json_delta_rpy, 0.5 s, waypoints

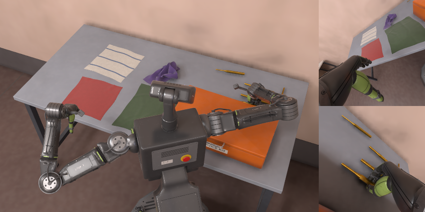R 339 -562 16, -4 4 -100, 79 -61 -6, 10, tips 15 32 124, 21 58 125, 5 58 125, -12 56 122, -28 54 109. L 269 401 232, 0 0 -100, -94 35 0, 96, tips 15 12 123, 21 -106 124, 4 -106 125, -13 -107 122, -28 -104 102. Base. Camera -917 248 1562, 66 -15 -74, -24 -97 -2

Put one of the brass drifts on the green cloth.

{"right": {"position": {"x": 1.0, "y": -1.0, "z": 22.8}, "rotation": {"roll": 0.0, "pitch": -0.1, "yaw": -0.1}, "grip": 0.00, "thumb": {"thumb_x": 1.9, "thumb_y": 21.5, "thumb_z": -7.7}, "index": {"index_x": -0.5, "index_y": -11.1, "index_z": -4.0}, "middle": {"middle_x": 0.2, "middle_y": -6.9, "middle_z": -3.0}, "ring": {"ring_x": 0.4, "ring_y": -3.2, "ring_z": -1.1}, "little": {"little_x": 0.2, "little_y": 0.7, "little_z": 0.0}}, "left": {"position": {"x": 0.4, "y": -0.5, "z": 0.1}}, "base": {"forward": 0.1, "left": 0.2, "turn_left": 0.0}}
